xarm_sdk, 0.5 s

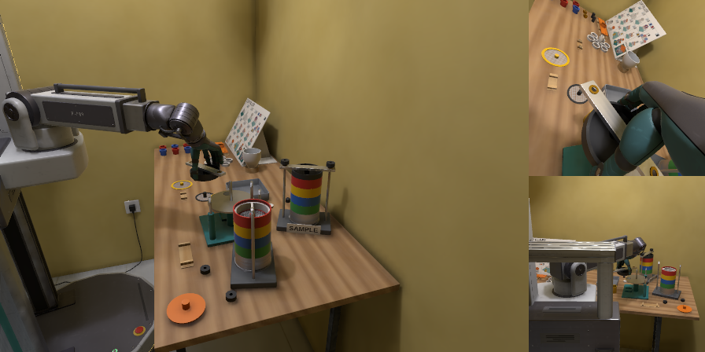R 488 -290 968, 0 0 -100, 72 69 0, 93, tips 15 -10 122, 21 99 120, 4 99 123, -13 95 119, -28 94 102. Base. Camera 204 -1240 1376, 43 80 -40, 88 -47 0
arm.set_servo_cartesian([487.6, -290.3, 968.1, -179.9, 0.0, 133.5])
arm.set_gripper_position(850)
arm.move_thumb(14.5, -10.0, 121.6)
arm.move_index(21.2, 99.1, 120.5)
arm.move_middle(3.6, 98.7, 123.3)
arm.move_ring(-12.5, 95.2, 119.1)
arm.move_little(-28.4, 94.0, 101.7)
base.move(0.0, 0.0, 0.0)

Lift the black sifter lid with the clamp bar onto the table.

arm.set_servo_cartesian([443.0, -231.0, 901.3, -179.9, -0.4, 155.3])
arm.set_gripper_position(720)
arm.move_thumb(14.6, 4.1, 123.6)
arm.move_index(20.4, 90.8, 122.6)
arm.move_middle(3.9, 95.5, 123.6)
arm.move_ring(-11.9, 93.3, 119.3)
